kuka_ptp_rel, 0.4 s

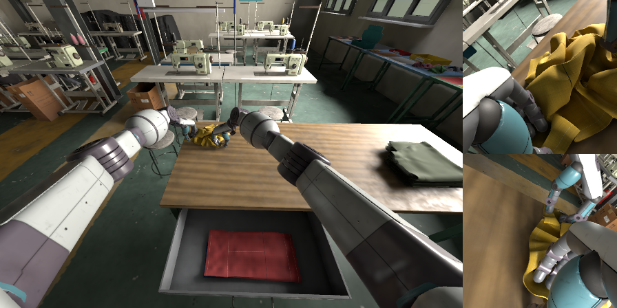R joints 84 4 -61 35 80 -55 -51, 927 65 821, 5 -2 -100, 39 92 0, 32, tips 21 32 153, 30 84 154, 6 85 154. L joints 88 22 -71 31 88 -44 -30, 998 273 820, 0 0 -100, -88 47 0, 23, tips 21 -35 153, 30 -79 154, 6 -80 154. Torso joints 501. Base. Head 0 45. Camera 181 0 1472, 71 0 -71, 0 -100 0

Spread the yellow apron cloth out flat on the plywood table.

R: PTP_REL {A1 -0.08, A2 0.26, A3 -0.04, A4 0.52, A5 -0.08, A6 -0.04, A7 0.29}
R: GRIP(20.0)
R: SET_thumb({thumb_x 0.2, thumb_y 2.7, thumb_z 0.0})
R: SET_index({index_x -0.1, index_y -3.4, index_z 0.1})
R: SET_middle({middle_x 0.0, middle_y -4.9, middle_z 0.7})
L: PTP_REL {A1 -0.05, A2 0.22, A3 -0.13, A4 0.50, A5 -0.18, A6 0.05, A7 0.41}
L: GRIP(0.0)
L: SET_thumb({thumb_x 2.5, thumb_y -26.3, thumb_z -10.3})
L: SET_index({index_x -0.8, index_y 18.2, index_z -6.2})
L: SET_middle({middle_x 1.0, middle_y 10.8, middle_z -2.9})
